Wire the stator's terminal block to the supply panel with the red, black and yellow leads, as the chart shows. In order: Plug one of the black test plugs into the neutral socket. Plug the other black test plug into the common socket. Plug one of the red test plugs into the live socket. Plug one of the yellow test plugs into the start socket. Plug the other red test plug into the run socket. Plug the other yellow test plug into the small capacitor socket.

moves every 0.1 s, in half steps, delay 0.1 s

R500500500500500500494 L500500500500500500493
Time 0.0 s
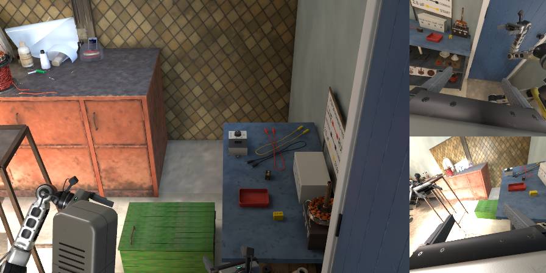C535 R505765480465528589593507535110e530818407 L406775531592534481482494402110e329802492

R495502507 L500500500501498502500
R488504517500500500478 L497500500500492503487
R473506534 L497500500501484507500
R456510555500500500487 L497502502503476510494
R451514564496502498500 L495502504501470512500
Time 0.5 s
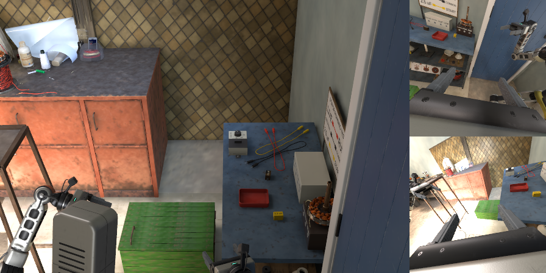C535 R499767487465529589593507535075e532815408 L406775531592538492494494400091e326802490

R454514561488506494492 L494502505500468513494
R461514548481508492500 L495502504501470514500
R472512535477510490500 L495502504500472513500
R483512526477510490493e537384509 L495502504500474510494
R489510519481510492500e518426526 L495502504499476508500
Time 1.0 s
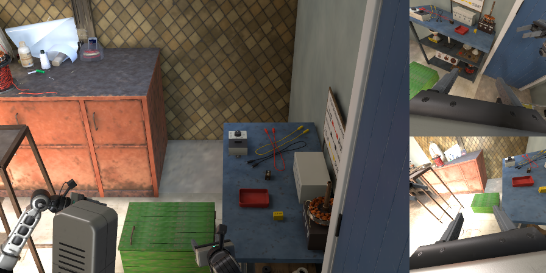C535 R490771500474546585596505527060e544789411 L405775532586549517522496403079e319798487

R492508516483510495500e506466546 L497500502499480508500
R492506516483508495500 L497500502499482508500
R488506520481508495492 L496502501497480510494
R481510525477510493500 L494504502496474511500
R478512527473512491493 L491504502494470512495
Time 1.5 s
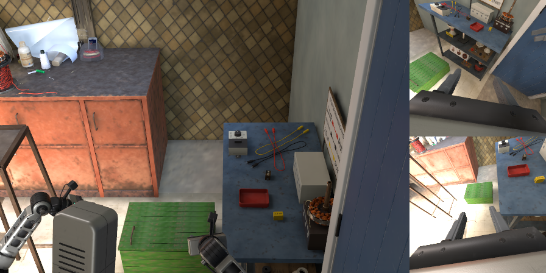C535 R487773505484562577598504518052e542785431 L404776533576557533542496409073e317794487

R478512527471514492500 L491502502494468512500
R478512527471514492491e468462579 L493500501493466513494
R475512530472512494500e469454565 L493502501493466513500
R477510529476510496495e474462551 L491502502493468513494
R480508526486506498500e480470533 L490502500491468512500
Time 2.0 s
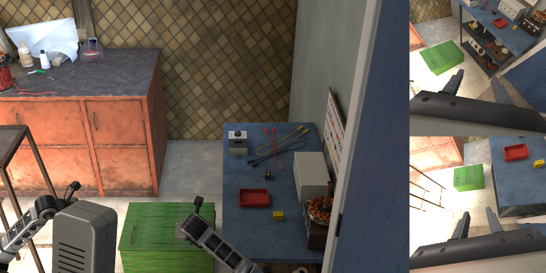C535 R480776513496580559600500506031e533776452 L401777533555567549568498427056e319788492

R486504518494502499500e491480515 L492500499490468510494
Re500486500 L490500497490466510500
R498500501 L492502499490466510494
L492502496489468509500e518464516
L492502496488468507494e517458515
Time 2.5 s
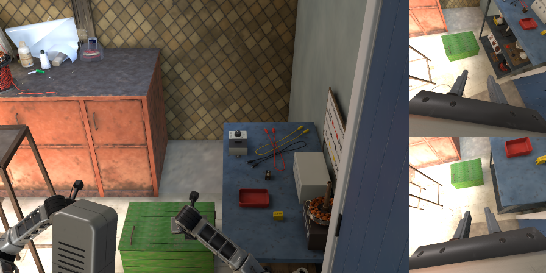C535 R479777515497582557600500505031e532773454 L399777533532576556587499452044e325780497

L490500497488470507500e514456512
L492500496489474506493e512462509
L493500495492482503500e504472505
L496500495497490502500e500482500
L497500500
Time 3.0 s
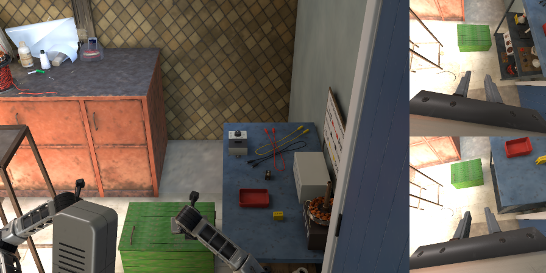C535 R479777515497582557600500505031e532773454 L397777532517582555596500471031e327771498

hold
hold
hold
B503500503
B512500514
B524501529
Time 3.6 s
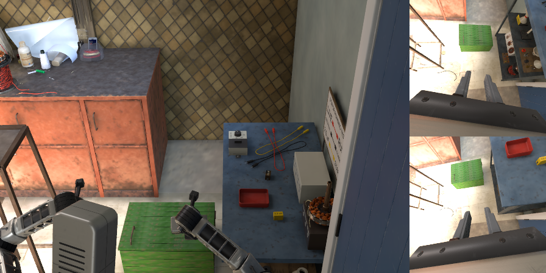C535 R477777517496582557600500507031e531773457 L395777533515582556596500473031e326771499

R498502504 B537501543
L497502502 B547502555
R498502504 B554503564
L497502500 B559504569
B561504571
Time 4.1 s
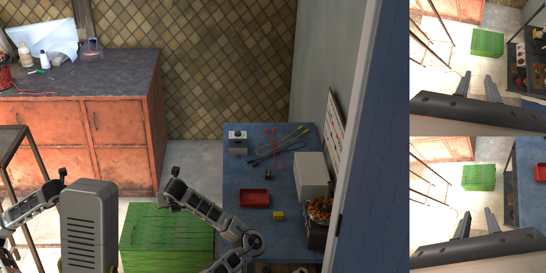C535 R455777554484582555596500528031e521773507 L372777552503582557600500493031e312771504

B559504570
B555504566
B548503558
B539502547
L502498499 B528501533
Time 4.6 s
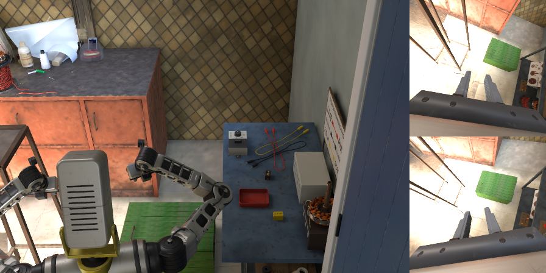C535 R423777588472582550587500549031e498773557 L342777567490582557599500517031e295771506

L502498499 B515500519
R503498498 L503498500 B507500503
B511500486
R503500500 B525499470
L501504504 B540498456
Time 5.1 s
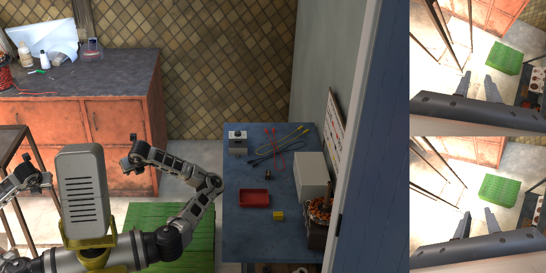C535 R422777596472582550588500548031e497773565 L341777575491582557599500516031e293771516

R502502503 B551498444
L502500503 B558497436
B560496433
R501502502 B559496434
B554497439
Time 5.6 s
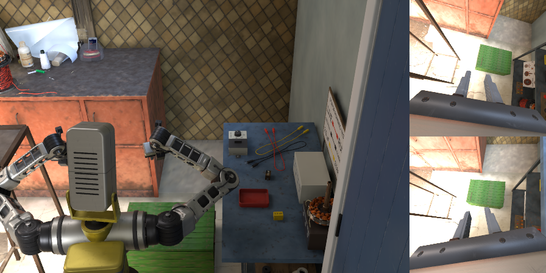C535 R447777620485582555596500527031e512773572 L364777619504582557600500492031e303771572

B546498448
B534498461
B520499476
L498498497 B509500491
R496498498 B511500499
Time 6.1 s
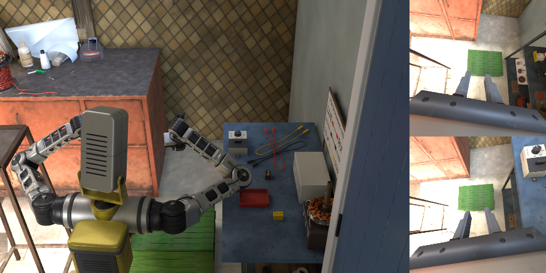C535 R463777631492582557599500514031e521773574 L380777640511582556598501479031e313771601

B524500501
B540500500
L500504503 B551500498
B556500498
B555500498
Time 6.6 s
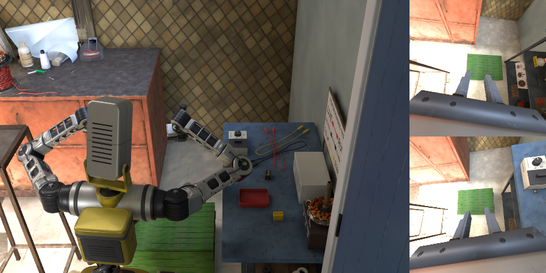C535 R465777652492582557599500514031e523773595 L382777661512582556598500479031e315771622

B548500499
B537500499
B522500499
B507500498
B500500495
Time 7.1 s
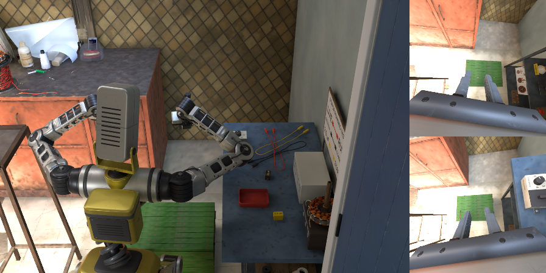C535 R467777669492582557599500513031e525773612 L385777679512582556598500479031e318771640

B499500489
B502500483
B504500476
R503500500 L501500502 B506500469
B506500463
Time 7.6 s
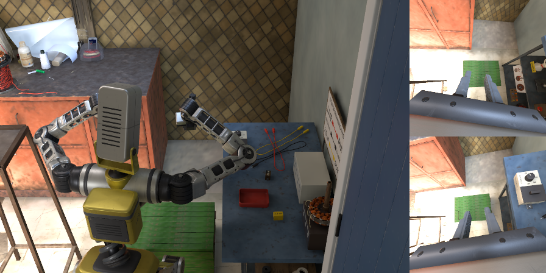C535 R476777665496582557600500506031e529773604 L394777681516582555596500472031e324771647

B507500458
B508500452
B508499446
L503500500 B509499441
R500500497 B509499437
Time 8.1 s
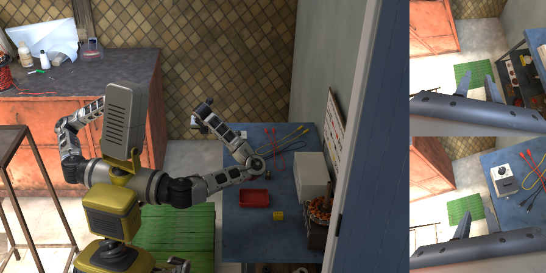C535 R496777655507582557599500487031e537773585 L419777686526582551589500454031e344771666

B510500433
B511500429
B512499425
B512499423
R502500499 B512499420
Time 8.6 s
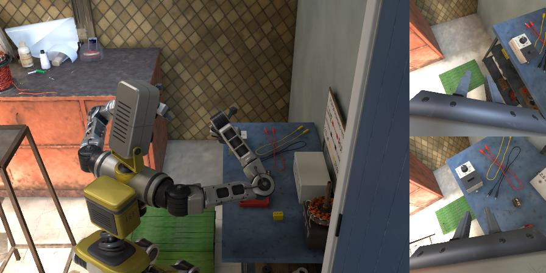C535 R521777634522582553592500461031e541773556 L455777686539582542573500432031e378771687

B512499418
B512499417
B512499416
B513499415
B513499415
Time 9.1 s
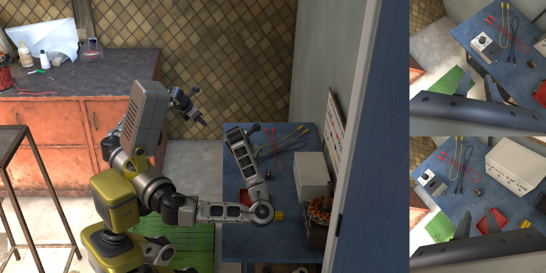C535 R541777603538582543575500434031e536773522 L495777672550582528548500412031e422771697

B513499416
B513499417
B512499418
B512499421
B511499424
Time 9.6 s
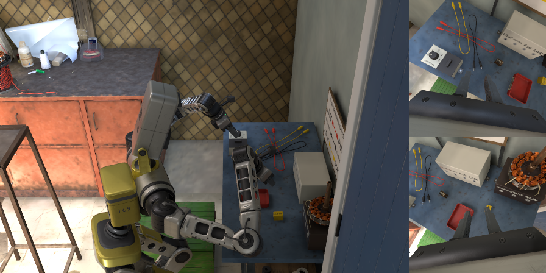C535 R551777567549582530551500414031e521773492 L528777647556582511519500402031e467771694

B511499426
B511500429
B510500434
B509499439
B508499443
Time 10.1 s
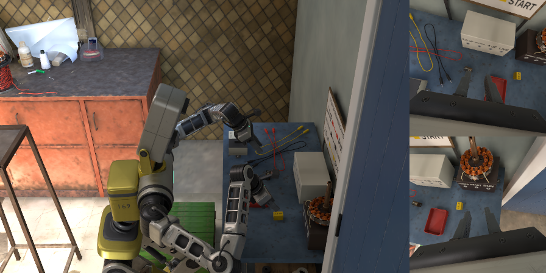C535 R550777536555582516527500404031e502773471 L549777620557582496493500400031e501771680

B508500448
R501500502 B507500454
B506500459
L498500501 B505500465
B505500471
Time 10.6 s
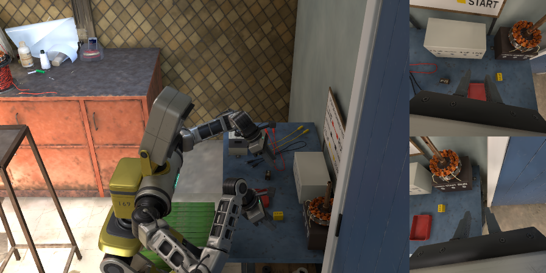C535 R545777517557582506510500401031e487773461 L558777599556582487476501403031e522771667

B504500478
R501500502 B502500484
L500500503 B501500491
hold
hold
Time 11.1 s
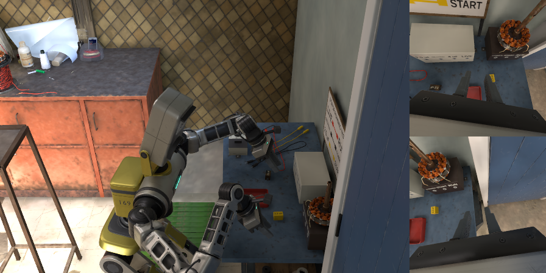C535 R544777511557582503505500400031e482773458 L560777593555582484471500404031e527771663

hold
hold
L498504514500502500500e488492520
L497510528500506500500e473490544
L495514539500518500500
L495518545500528500500
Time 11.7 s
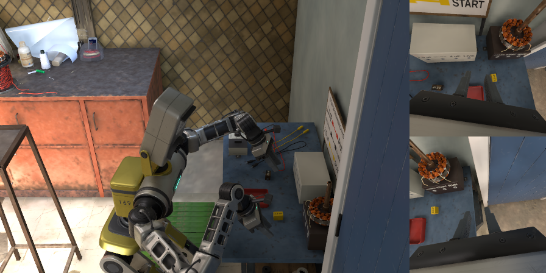C535 R544777511557582503505500400031e482773458 L560778597555582482467501405031e522771671

L493520549500534503500
L491520547500536503500
L493518546500536500500
L493518546500536500503
L491518547501538502500
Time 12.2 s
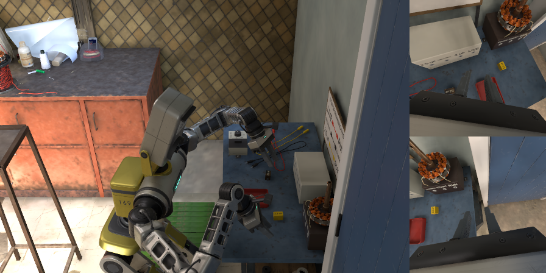C535 R544777511557582503505500400031e482773458 L558783610545582465439500421032e506775687

L491518547501538502500
L491518547500536500500
L491518547500536500500
L491518547500536500500
L490518549503536500500
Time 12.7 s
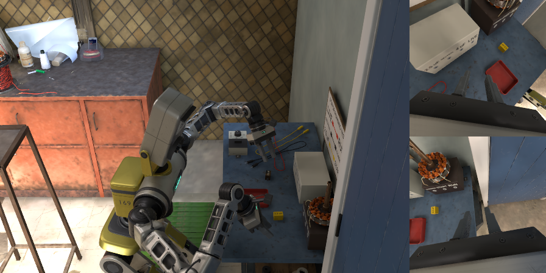C535 R544777511557582503505500400031e482773458 L556788623530583452416500446034e492774696

L490518549503536500500
L490518549500536500500
L491518550500538500500
L490518551500538500500
L490518549501536502500
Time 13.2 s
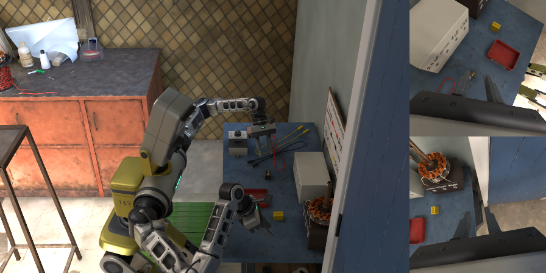C535 R544777511557582503505500400031e482773458 L553793637513583445402500478034e486773698

L491520550503536500500
L491520550502536499500
L490520551502536499500
L488520550503536500500
L489526547503536500500
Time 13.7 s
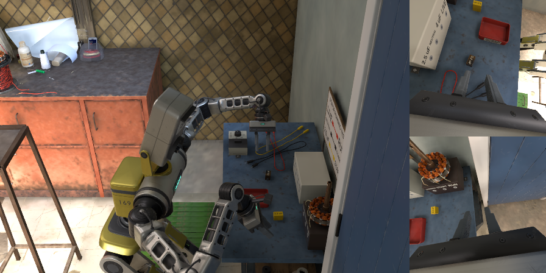C535 R544777511557582503505500400031e482773458 L550798650494583445401500511034e487774698

L489538544503534500500
L487548538500530500500
L489544519500518500500
L493532501
L497518492
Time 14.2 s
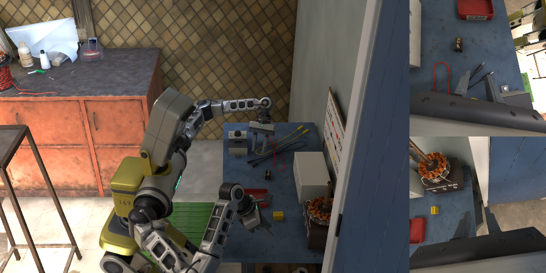C535 R544777511557582503505500400031e482773458 L547809659481584449406500535034e487775698

L499508496
hold
L500500500
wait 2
L499506496500504500496
L497510490500508500490
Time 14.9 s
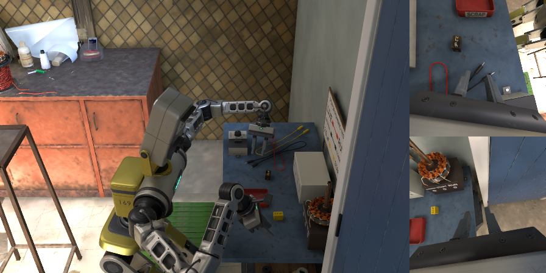C535 R544777511557582503505500400031e482773458 L547810658481584449406500535034e487775698

L495514487500516500500
L493518485500526500500
L493520485500530500500
L493522488500528500500
L493522491500520500500
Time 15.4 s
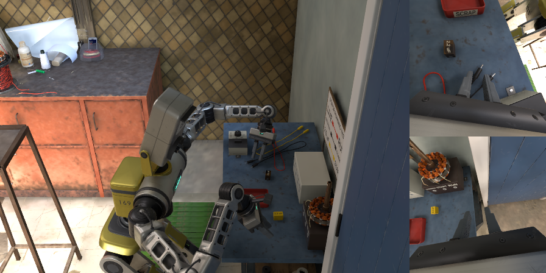C535 R544777511557582503505500400031e482773458 L545815654471584454416500554024e492779695

L495522491500510500500
L497518492
L498516494
L498512497
L498508497
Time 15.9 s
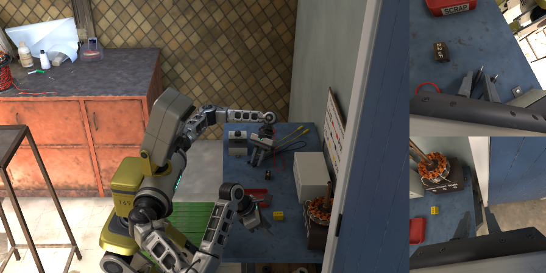C535 R544777511557582503505500400031e482773458 L544820652468584456419500559024e492780695

hold
hold
L500502500500500500476
hold
hold
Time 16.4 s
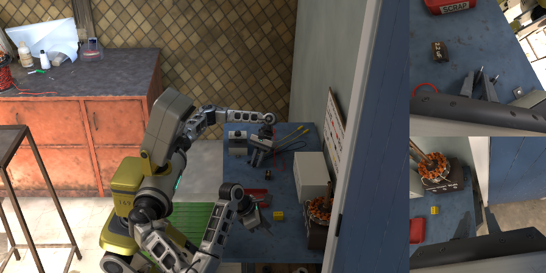C535 R544777511557582503505500400031e482773458 L544821652468584456420500559011e492780695

hold
L500500497
L500488497
L502470499500498500500
L502454499500488500500
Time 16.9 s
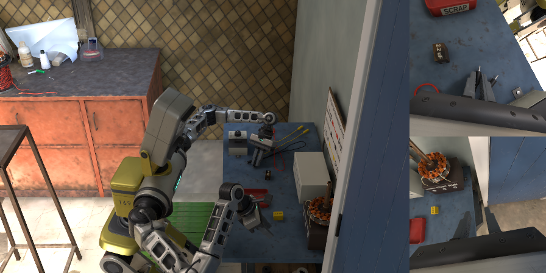C535 R544777511557582503505500400031e482773458 L544818652468584456419500559011e492779695

L503446498500478500500
L505454493500470500500
L508466491500466500500
L510474490498464501500
L511478489498464501500
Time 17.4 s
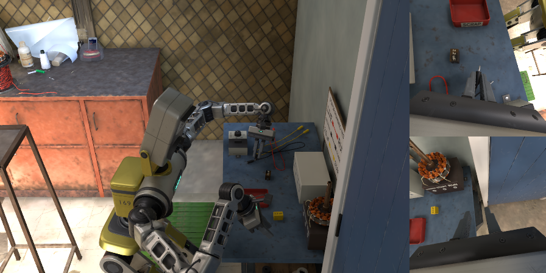C535 R544777511557582503505500400031e482773458 L546807650481584449406500535011e488775697

L512482486500464500500
L512482486500464500500
L513484485500462500500
L516486482500462500500
L518490481500464500500
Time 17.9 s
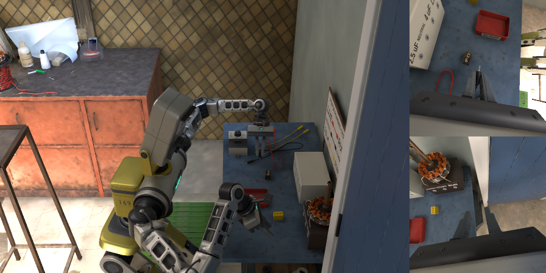C535 R544777511557582503505500400031e482773458 L549802646499584446400499500011e483772699

L518492481499464498500
L518494481499464498500
L516496482500464500500
L517498479500464500500
L517500479500464500500
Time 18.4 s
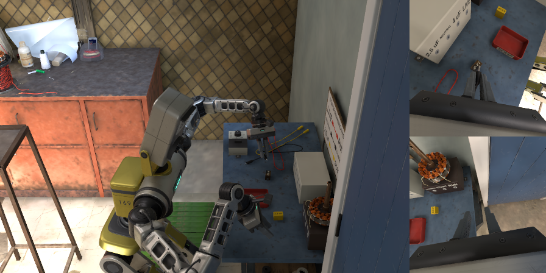C535 R544777511557582503505500400031e482773458 L554801641518584448406500467011e481770700

L516500482500464500500
L516502482500464500500
L516502482500464500500
L516502482500462500500
L516500482500462500500
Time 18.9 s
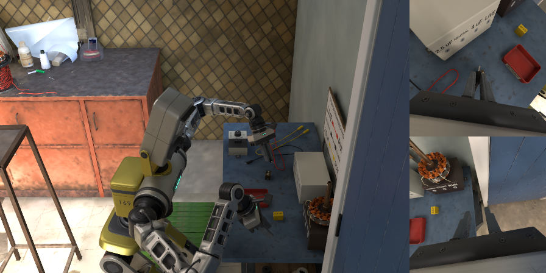C535 R544777511557582503505500400031e482773458 L559801636534584458423500437011e482771699

L516500482500464500500
L518504484500464500500
L518506484500464500500e529512492
L516504485500464500500
L516504485500462500500
